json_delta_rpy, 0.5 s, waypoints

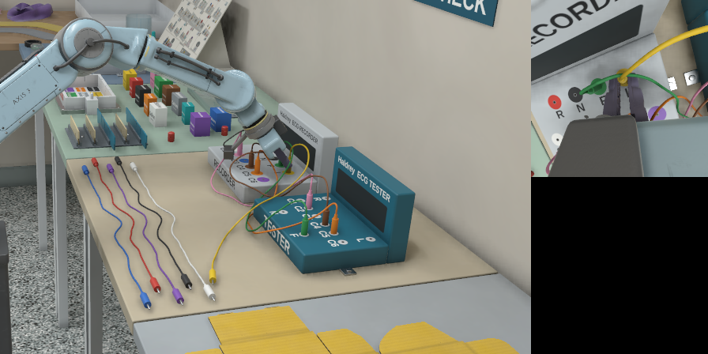R 190 -740 66, -9 -61 -78, -99 15 0, 11. Base. Camera -1291 -115 659, 87 -34 -37, -34 -94 8

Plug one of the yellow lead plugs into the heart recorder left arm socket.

{"arm": {"position": {"x": 0.4, "y": 1.3, "z": 2.0}, "rotation": {"roll": 0.1, "pitch": -0.3, "yaw": -0.2}, "grip": 0.36}, "base": {"forward": -0.2, "left": 0.0, "turn_left": 0.0}}
